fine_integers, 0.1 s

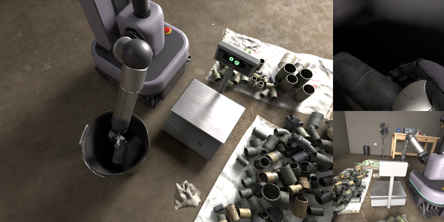R 225 -444 158, 44 -7 -89, -87 -28 -41, 50, tips 13 8 104, 17 71 105, 3 70 105, -11 66 102. Camera 541 -517 1136, -23 30 -93, 82 57 -1
22491,-44364,15777,-22771,17331,-5956,4989,1341,789,10436,1714,7088,10541,324,6987,10514,-1070,6602,10225

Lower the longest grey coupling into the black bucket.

22440,-44300,10396,-22757,17345,-6001,3450,1261,2114,10324,1709,6392,10518,346,6502,10434,-1045,6332,10203
